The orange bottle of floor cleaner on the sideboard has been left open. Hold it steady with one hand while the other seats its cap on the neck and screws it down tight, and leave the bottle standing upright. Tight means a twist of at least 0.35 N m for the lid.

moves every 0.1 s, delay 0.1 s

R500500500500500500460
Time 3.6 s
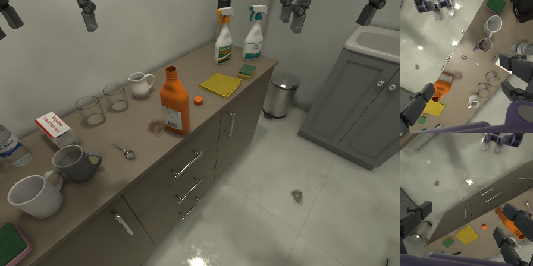C548 R558530348500600500400500494128e608486282 L435530341500600500400500494128e387484273

R495506505501500500460 L503506502502502499500
R488515513502499500460 L508515506506504498500
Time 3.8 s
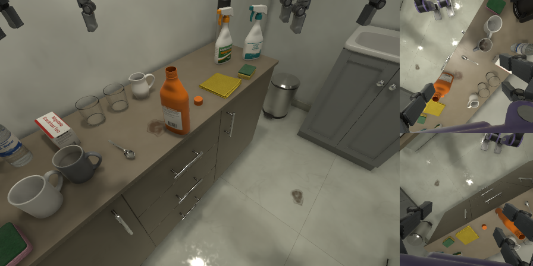C547 R557531349500600501400500494128e607486283 L436531341501600501400501495128e387485273

R481525521503499500500 L511525511510506497500
R475532527504499501460 L515532514513509497500
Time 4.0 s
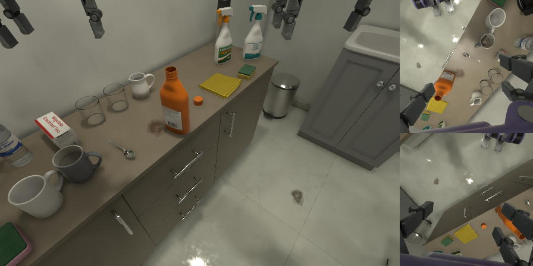C547 R553537353500600502400500493112e605487287 L438536343503600508400503499128e385487273

R472536530504499501460 L518536516515510496500
R471537531505499501466e479506523 L519536516515510495500e489513494
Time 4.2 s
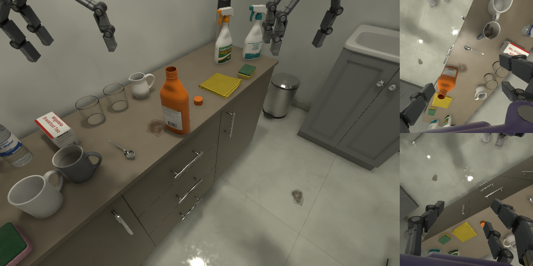C548 R548542358499600504400500492088e603487289 L441542346505599516400504506128e384488272

R471537531505499501500e478507522 L518536515515510495500e491512495
R471537530505498501500e477510523 L518536515516510495500e491514497
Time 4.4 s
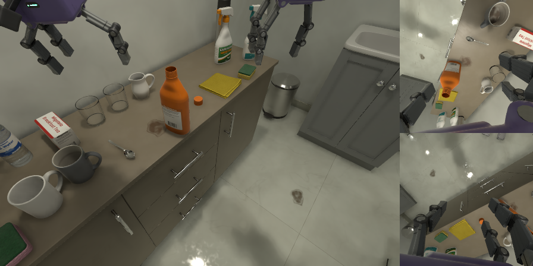C547 R540552366499600508400500491068e595490297 L446552350511595529402507516128e381492271

R472537531505498501500 L518537515516510495500e492516499
R471537531506499501500 L519537516516510495500e494517502
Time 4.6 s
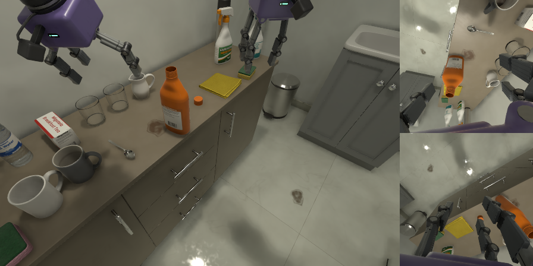C547 R534561373498599511401500490059e590492303 L450560353517591539403508524128e379496271

R472537531506499501500 L518537515515510495500e495516503
R471536531505498501500 L518536515515510495500
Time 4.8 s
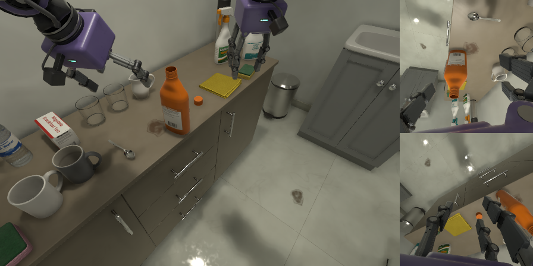C548 R530567378498599514401500490059e587494305 L454566356522587545405508530128e379498272

R471537531505498501500 L519535515516510495500
R471537531506499501500 L519537515516509495500
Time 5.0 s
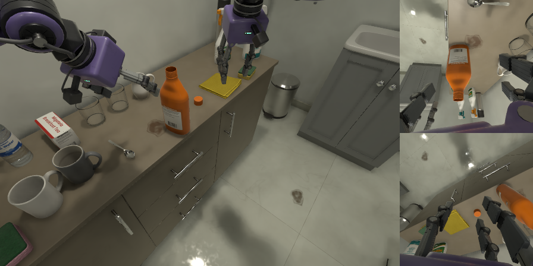C547 R523575385497599517401500488059e581498310 L457574359528580552408507538128e378501273

R472537532506499500500 L519537515515510495500
R471536531505499500500 L518536515515510496500
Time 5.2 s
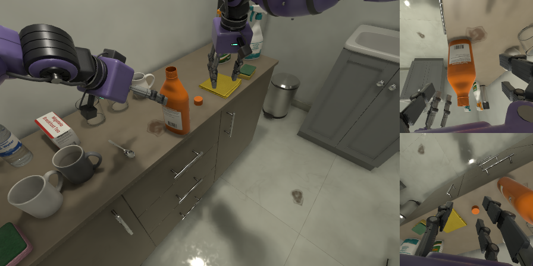C547 R516585394497598521401500487059e570507317 L463584363537571560412505548128e378510277

R471537531505498501500 L516532513514509496500
R471537531506498501500 L513525509511507496500
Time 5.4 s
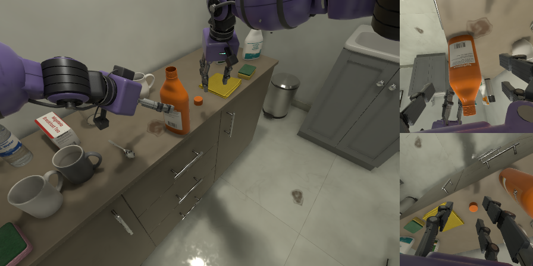C548 R510593400496597524401500486059e562514320 L467591366543563564416502554128e378518280

R475532527506499501500 L509517507508504497500
R480524522 L505511505505503498500
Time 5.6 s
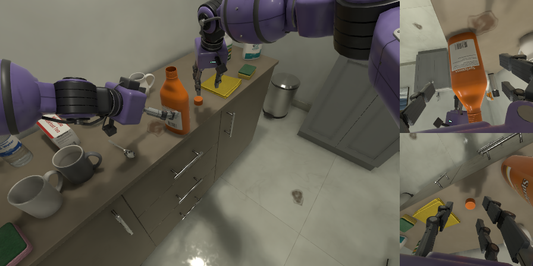C548 R504601406496596527401500485059e554521322 L469595367547559566418501557128e378524281

R486517516503499501500 L503506502503502499500
R491511510503499500500
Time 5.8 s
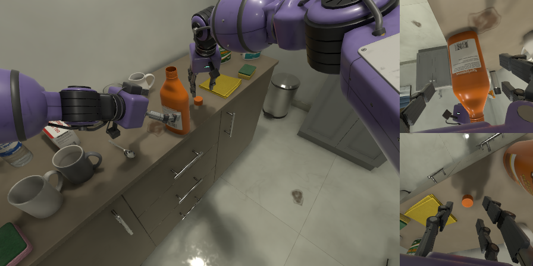C548 R501605410495596529401500484059e548526323 L469597368549557566419500559128e378527281

R496505505
hold
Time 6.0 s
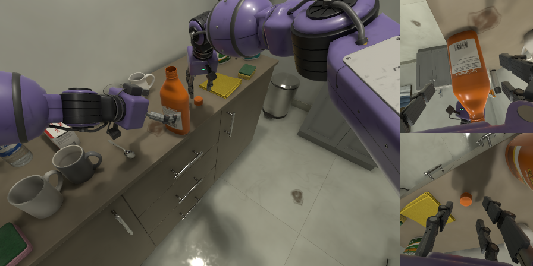C548 R500606411495595530401500484059e546527323 L470597368549556567419500559128e378527281

R500500501
hold
hold
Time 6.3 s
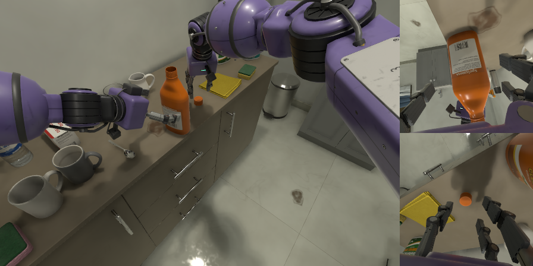C547 R499606411495595530401500484059e546527323 L470597368549556567419500559128e378527281

R501506503 L504505505e504509505
R502516507 L510513514e508522511
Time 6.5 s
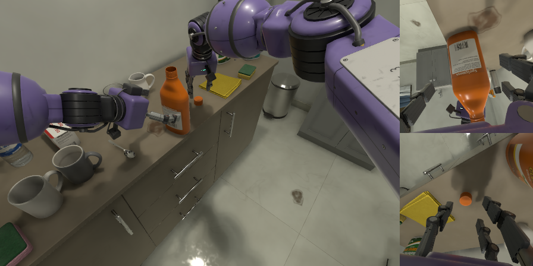C547 R499607412495595531401500484059e545528323 L470597368549556567419500559128e378529282

R500527511 L515520522e513531516
R500534514 L518525526
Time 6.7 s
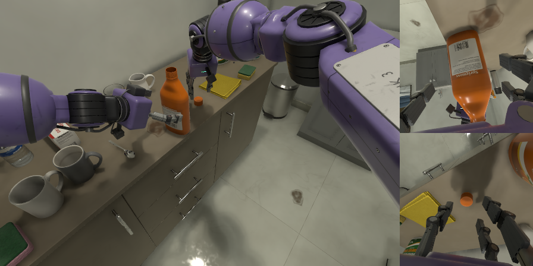C547 R500611414495595530401500484059e541534323 L472601372549557566419500559128e381535285

R499529513 L517522524
R499522508 L513517517e515523512
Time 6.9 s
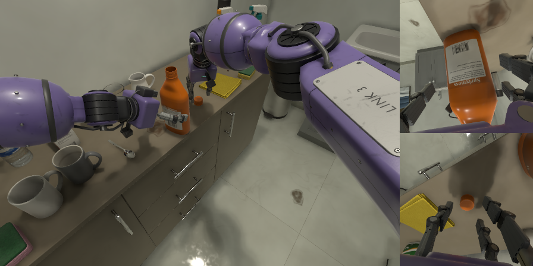C548 R500618416495595530401500484059e533542321 L477606378549557566419500559128e386540289

R499513504 L508510511e510519505
R499508500 L504507506e507511503
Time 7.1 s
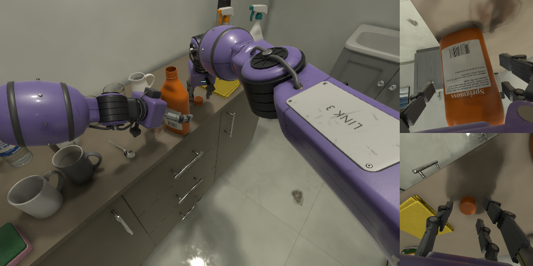C548 R499622418495595530401500484059e524548319 L479609381549557566419500559128e388545291

R502505500 L502504504
hold
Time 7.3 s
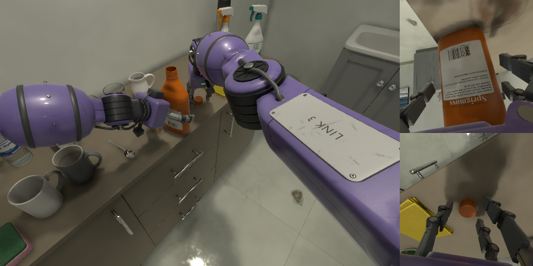C548 R500624418495595530401500484059e523549319 L480610382549557567419500559128e389545292

hold
hold
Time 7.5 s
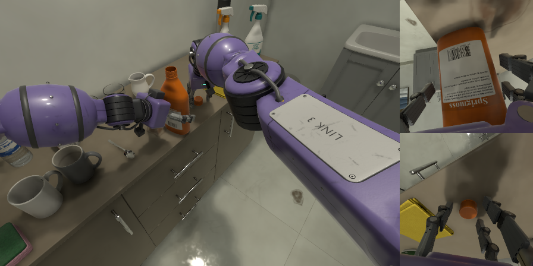C548 R500624418495595530401500484059e523549319 L480611382549556567419500559128e389545292

hold
R500500500500500500460e507497502 L500500500500500500460
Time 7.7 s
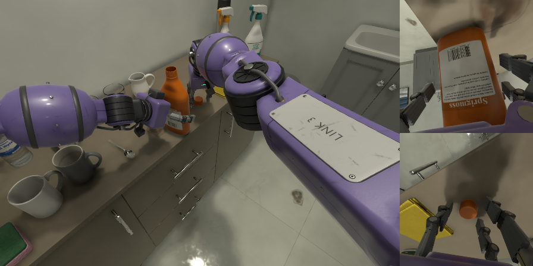C547 R500624418495595530401500484059e523549319 L480610382549556567419500559128e389545292

R500500500500500500460 L500500500500500500460
R500500500500500500460 L500500500500500500460
